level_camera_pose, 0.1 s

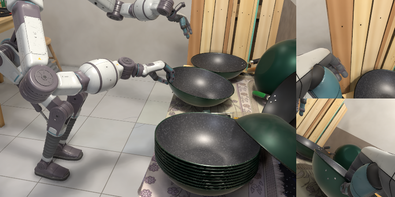R 108 669 1489, 59 79 19, 75 -61 24, 0, tips 22 54 151, 24 70 154, 6 71 153. L 259 551 1951, 49 86 -12, -24 0 -97, 60, tips 21 -18 153, 30 -98 155, 5 -99 154. Base. Camera 1347, 1 46 89, 100 -2 0
R527667622559579519575439524000t500500500i500500500m500500500 L565638738549586488476500403060t500500500i500500500m500500500 B500500500

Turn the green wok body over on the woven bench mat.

R526670622563575520571434523000t503527487i504477490m500493497 Li500501500
